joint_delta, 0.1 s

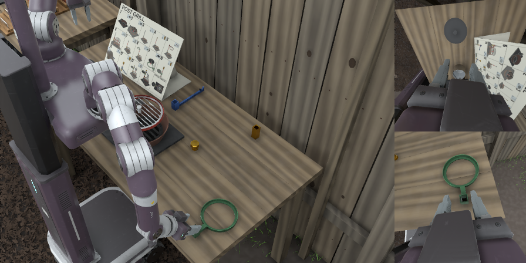R joints 108 79 21 77 -112 -48 6, 109 -528 78, 73 1 -69, -1 -100 -2, 50. L joints 45 56 -17 110 0 32 30, 362 490 282, -1 -1 -100, 96 -26 0, 50. Torso joints 827. Base. Camera -440 -1177 1427, 46 51 -73, 74 -67 0

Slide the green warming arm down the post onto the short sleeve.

R497541488461498493509500 L500499500501500500501500 B500500500
